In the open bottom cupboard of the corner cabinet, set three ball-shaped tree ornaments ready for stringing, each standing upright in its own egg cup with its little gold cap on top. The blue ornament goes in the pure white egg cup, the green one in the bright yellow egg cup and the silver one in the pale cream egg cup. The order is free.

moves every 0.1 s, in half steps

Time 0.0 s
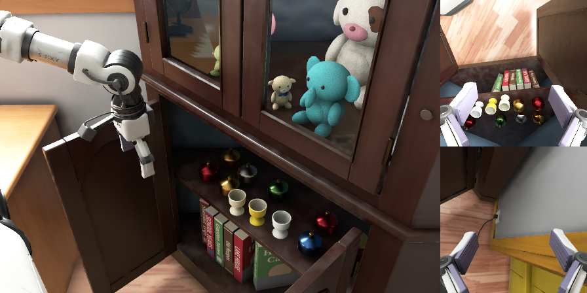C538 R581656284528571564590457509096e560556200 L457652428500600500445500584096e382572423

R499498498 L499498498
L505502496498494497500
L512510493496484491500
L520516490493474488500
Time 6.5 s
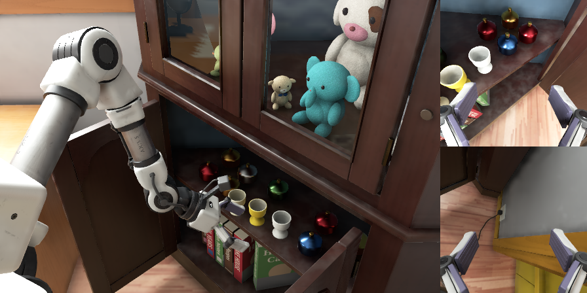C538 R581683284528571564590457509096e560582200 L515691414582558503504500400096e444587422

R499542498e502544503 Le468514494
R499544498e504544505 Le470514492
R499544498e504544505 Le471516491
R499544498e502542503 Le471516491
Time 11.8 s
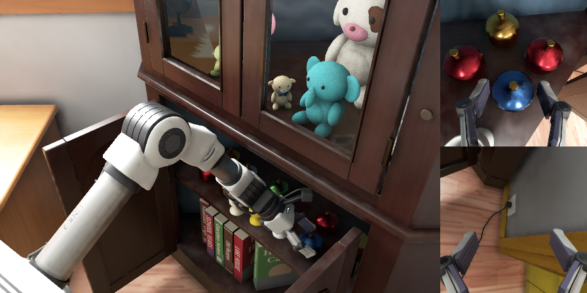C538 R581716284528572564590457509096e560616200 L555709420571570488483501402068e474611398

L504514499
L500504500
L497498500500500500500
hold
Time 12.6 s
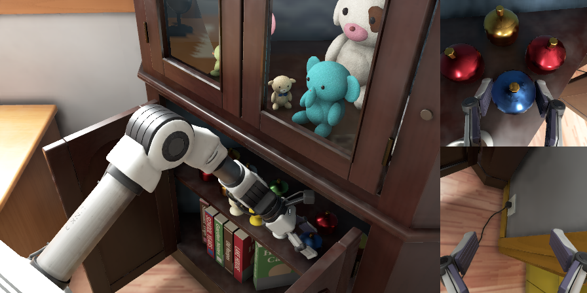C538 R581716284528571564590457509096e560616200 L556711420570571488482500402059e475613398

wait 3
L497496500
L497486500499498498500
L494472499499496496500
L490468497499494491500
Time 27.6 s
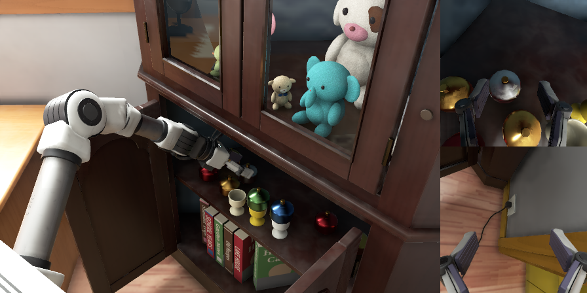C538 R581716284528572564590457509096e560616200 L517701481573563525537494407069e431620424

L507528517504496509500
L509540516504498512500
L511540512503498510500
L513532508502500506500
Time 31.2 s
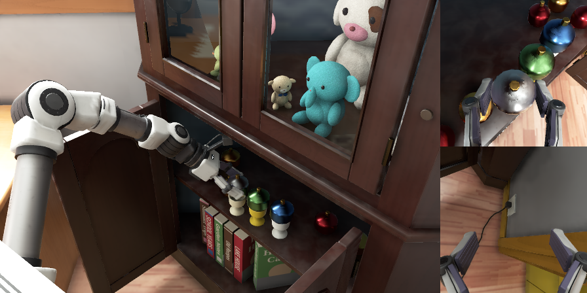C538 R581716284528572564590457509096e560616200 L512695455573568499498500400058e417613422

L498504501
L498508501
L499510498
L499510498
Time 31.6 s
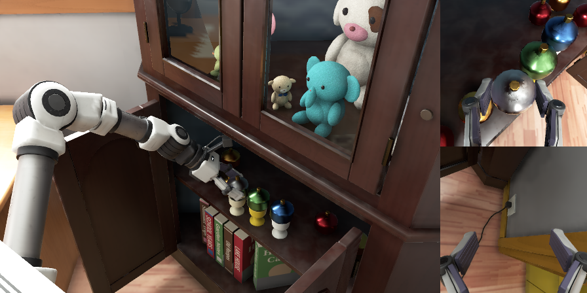C538 R581716284528572564590457509096e560616200 L512697455573568499498500400058e418614422

L499508498
L499506498
hold
L499498498
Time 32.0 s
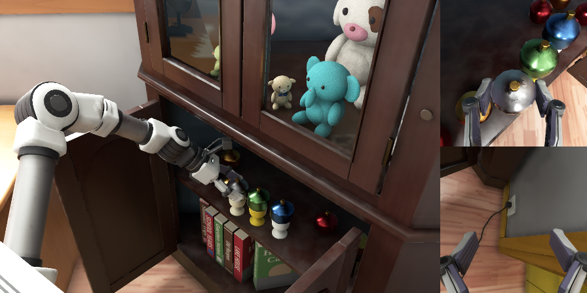C538 R581716284528571564590457509096e560616200 L512698455573568499498500400058e418615422

hold
hold
hold
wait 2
L500498500500500500510
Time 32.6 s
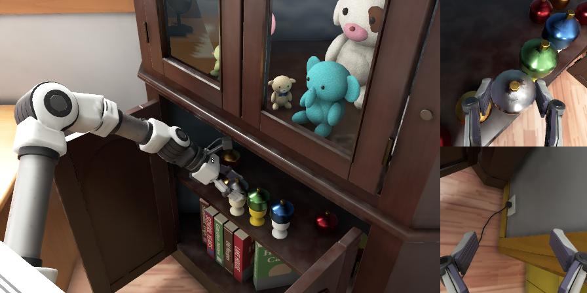C538 R581716284528572564590457509096e560616200 L512698455573568499498500400058e418615422

hold
hold
hold
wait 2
L494494499503502500500
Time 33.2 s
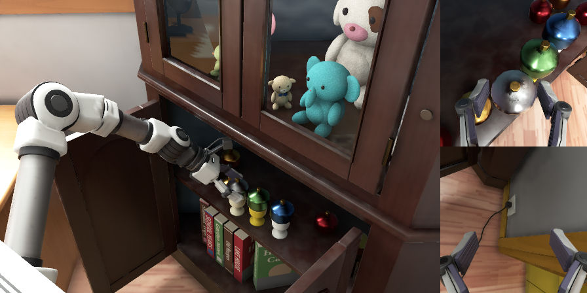C538 R581716284528572564590457509096e560616200 L512698455573568499498500400068e418614422

L487490499506504501500
L484488499512506499500
L486490498519508499500
L489488498523510498500
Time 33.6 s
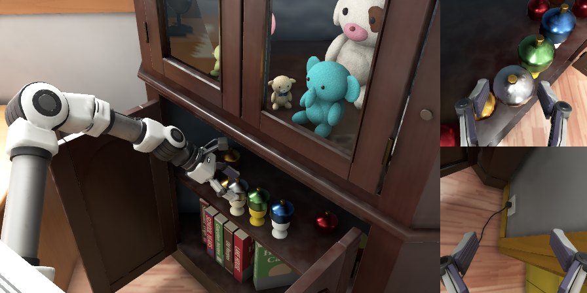C538 R581716284528571564590457509096e560616200 L509696455574568502493511401068e413615422

L491488494528514497500
L491484491529516496500
L495480486529518496500
L497472480525518494500
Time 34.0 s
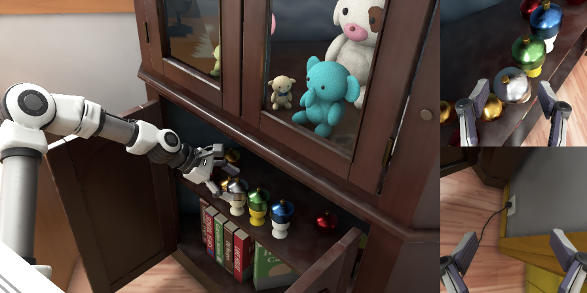C538 R581716284528571564590457509096e560616200 L509693453576565507482532407068e407615422

L497470472520518493500
L497468465511516492500
L497466455502514493500
L497470448492514493500
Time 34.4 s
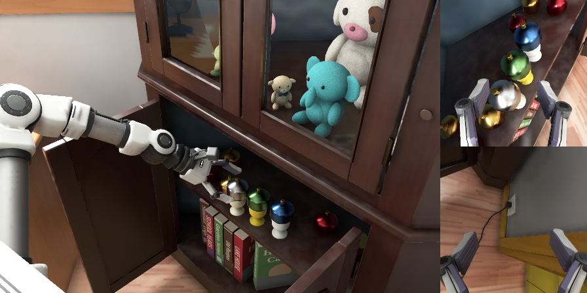C538 R581716284528572564590457509096e560616200 L509686445580560502473539412068e401615420

L496478444485512496500
L495488439476508500500
L493492433470506502500
L492496431466506505500
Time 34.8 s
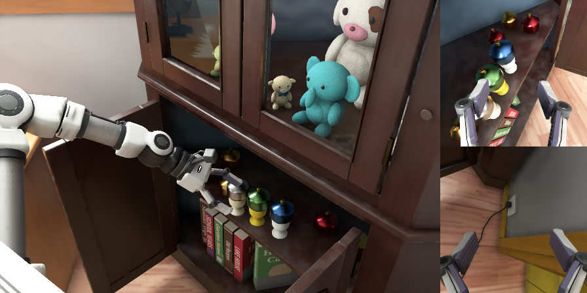C538 R581716284528572564590457509096e560616200 L508684431579559487468522408068e398614419

L490498433466506505500
L491498437469506505500
L491498450475506503500
L493498463482504503500
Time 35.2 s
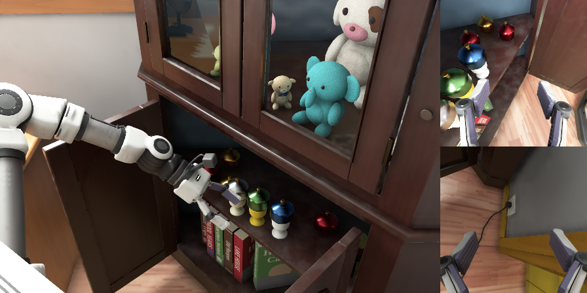C538 R581716284528572564590457509096e560616200 L506684420577558472464502407068e398613419

hold
hold
hold
hold
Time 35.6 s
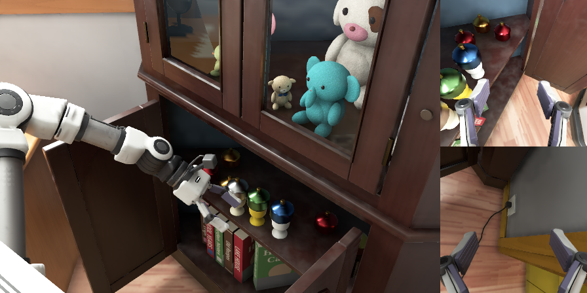C538 R581716284528572564590457509096e560616200 L506684418576558471464500407068e398613419

hold
hold
hold
hold
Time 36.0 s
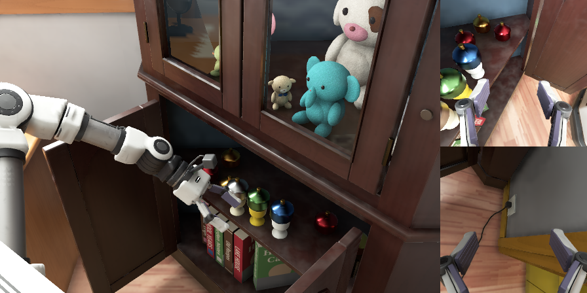C538 R581716284528572564590457509096e560616200 L506684418576558471464500407068e398613419

done
